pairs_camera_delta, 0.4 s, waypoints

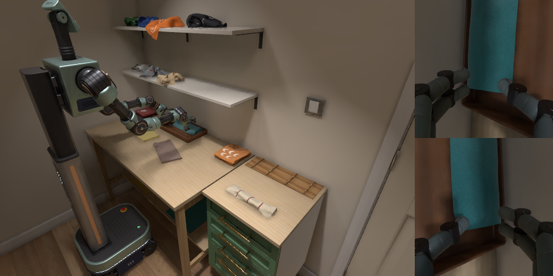R -122 -94 1704, 24 28 93, 52 -85 12, 35, tips 0 -27 145, 12 26 147, -12 26 146. L -281 -167 1849, 71 50 49, -51 85 -12, 34, tips 0 26 146, 12 -25 147, -12 -25 147. Base. Camera 816, -3 -88 -48

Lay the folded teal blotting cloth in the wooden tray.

R: position x=-20 y=+6 z=-18 rotation rx=-1.5 ry=-0.8 rz=+1.5 grip=+6 thumb thumb_x=+0 thumb_y=-3 thumb_z=+0 index index_x=+0 index_y=+3 index_z=+0 middle middle_x=+0 middle_y=+3 middle_z=+0 | L: position x=-20 y=+8 z=-19 rotation rx=-1.6 ry=-0.3 rz=+1.6 grip=+7 thumb thumb_x=+0 thumb_y=+3 thumb_z=+0 index index_x=+0 index_y=-3 index_z=+0 middle middle_x=+0 middle_y=-3 middle_z=+0 | base forward=+0 left=+0 turn_left=+0.0
